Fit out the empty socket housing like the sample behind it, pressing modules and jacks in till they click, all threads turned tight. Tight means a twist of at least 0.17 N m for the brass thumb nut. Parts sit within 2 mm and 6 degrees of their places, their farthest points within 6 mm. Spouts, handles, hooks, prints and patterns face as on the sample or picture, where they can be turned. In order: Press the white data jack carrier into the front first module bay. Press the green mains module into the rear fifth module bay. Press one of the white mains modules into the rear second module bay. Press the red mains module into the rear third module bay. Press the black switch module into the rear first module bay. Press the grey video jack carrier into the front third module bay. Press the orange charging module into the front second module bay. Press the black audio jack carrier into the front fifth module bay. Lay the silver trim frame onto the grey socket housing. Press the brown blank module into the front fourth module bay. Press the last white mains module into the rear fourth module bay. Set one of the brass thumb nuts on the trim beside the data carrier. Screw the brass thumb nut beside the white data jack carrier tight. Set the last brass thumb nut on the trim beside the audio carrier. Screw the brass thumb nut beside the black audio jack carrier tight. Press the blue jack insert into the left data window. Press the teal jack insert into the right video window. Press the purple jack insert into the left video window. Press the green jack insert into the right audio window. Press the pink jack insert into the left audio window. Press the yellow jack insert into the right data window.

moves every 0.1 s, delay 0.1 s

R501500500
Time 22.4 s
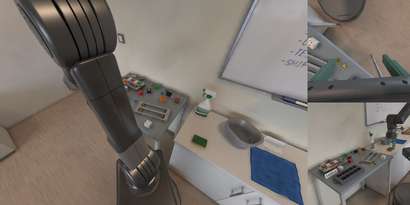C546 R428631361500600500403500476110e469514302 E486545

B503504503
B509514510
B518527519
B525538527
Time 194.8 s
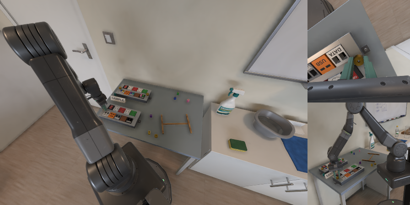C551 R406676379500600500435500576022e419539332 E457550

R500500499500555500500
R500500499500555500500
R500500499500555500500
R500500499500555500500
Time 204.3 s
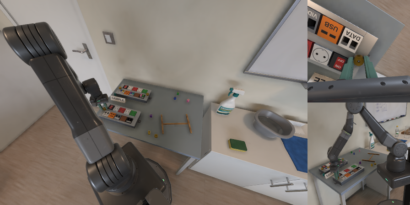C551 R406677380500600500403500474033e419539333 E457550

hold
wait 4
R501500498
hold
R501499499
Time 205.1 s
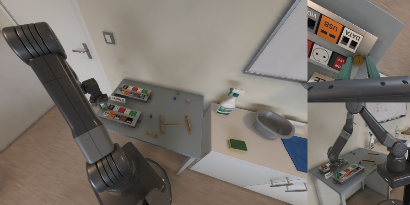C551 R406677379500600500403500474031e419539332 E457550

hold
hold
R500494499
R501489499
R505488497500498501500
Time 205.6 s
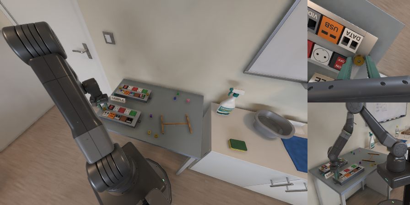C551 R406675379500600500403500474031e420537331 E457550

R511490494500495501500
R521494489500493500500
R530498483500491500507
R538499480500490500500
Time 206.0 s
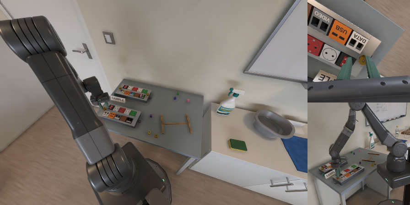C551 R411672377500600500405500468031e423534329 E457550

R543499477500489500500
R545499476500489500500
R545500476500490499500
R545500477500490499500
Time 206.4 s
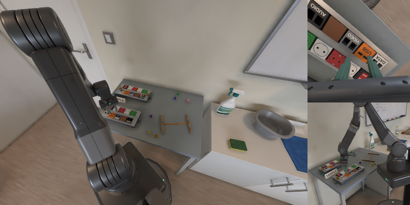C551 R429672368499600500412499453038e432530327 E457550

R545499477500490500500
R545499476500490500500
R545500476500489499500
R545500476500489499500
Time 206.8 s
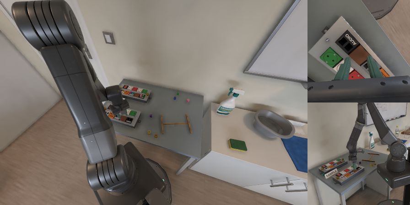C551 R449672358499600500420499440038e443526326 E457550

R544499476500490499500
R544499476500490499500
R545500477500490500500
R545503477500490500500
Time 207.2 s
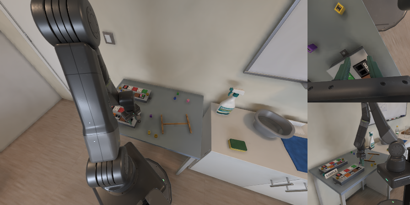C551 R468672348499600500430500428038e454524326 E457550

R545506476500489499500
R544511476500489499500
R543516477499490499500
R540518480500490499500
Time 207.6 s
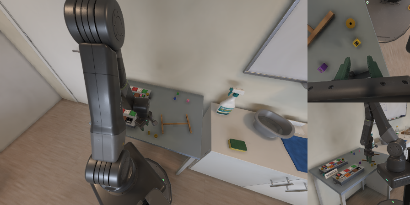C551 R488674338499600500443500418038e470526328 E457550

R534516483500490499500
R524511487500492499500
R514507492500494499500
R507503497
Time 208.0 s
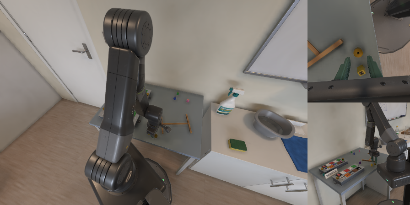C551 R502681330499600500454500411038e485531332 E457550

R502501499500499500500
hold
hold
R499504499
